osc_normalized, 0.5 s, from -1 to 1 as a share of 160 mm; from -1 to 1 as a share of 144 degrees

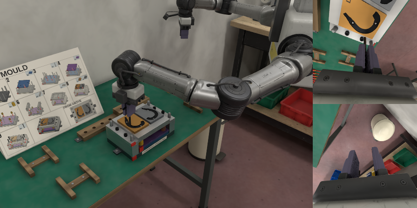R 521 -217 187, 0 0 -100, 27 -96 0, 31. L 595 511 179, 0 1 -100, -95 30 0, 6. Base. Camera 321 1276 754, 19 -81 -56, -97 -23 1

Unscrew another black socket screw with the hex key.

[0.000, 0.000, 0.000, 0.000, 0.000, 0.000, 0.35, 0.064, 0.107, -0.006, 0.002, 0.001, -0.276, 1.00, 0.000, 0.000, 0.000]
